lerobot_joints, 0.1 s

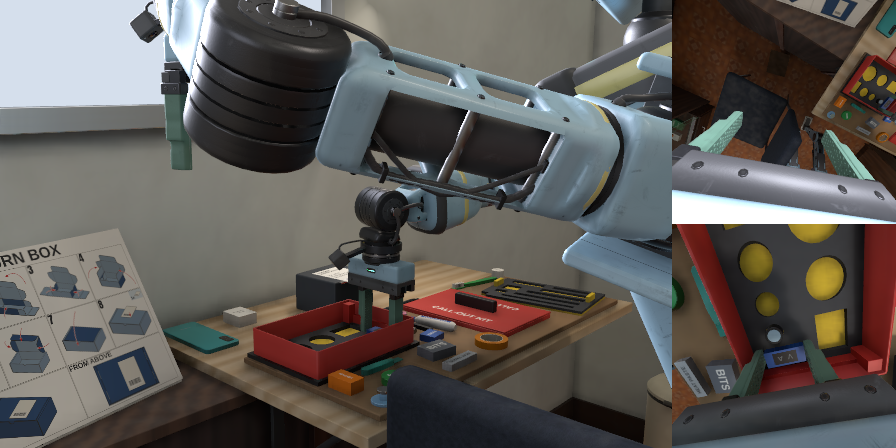R joints 99 31 -87 90 -105 85 -16, 529 -146 41, 1 0 -100, 97 -24 1, 53. L joints 132 49 -76 94 -76 115 -131, 490 296 376, 1 0 -100, 0 -100 0, 110. Torso joints 417. Base. Camera 3 867 438, 51 -84 -19, -86 -52 -1
{"right_j1.pos": 98.9, "right_j2.pos": 30.7, "right_j3.pos": -86.7, "right_j4.pos": 90.5, "right_j5.pos": -104.7, "right_j6.pos": 84.5, "right_j7.pos": -16.0, "right_grip.pos": 48, "left_j1.pos": 132.5, "left_j2.pos": 49.1, "left_j3.pos": -76.1, "left_j4.pos": 93.9, "left_j5.pos": -76.3, "left_j6.pos": 115.3, "left_j7.pos": -130.7, "left_grip.pos": 100, "t1.pos": 416.5, "forward.pos": 0.0, "left.pos": 0.0, "turn_left.pos": 0.0}

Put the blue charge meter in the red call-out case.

{"right_j1.pos": 98.5, "right_j2.pos": 30.5, "right_j3.pos": -86.4, "right_j4.pos": 89.3, "right_j5.pos": -103.9, "right_j6.pos": 84.5, "right_j7.pos": -16.6, "right_grip.pos": 46, "left_j1.pos": 132.5, "left_j2.pos": 49.1, "left_j3.pos": -76.1, "left_j4.pos": 93.9, "left_j5.pos": -76.3, "left_j6.pos": 115.3, "left_j7.pos": -130.7, "left_grip.pos": 100, "t1.pos": 416.5, "forward.pos": -0.1, "left.pos": -0.1, "turn_left.pos": 0.0}
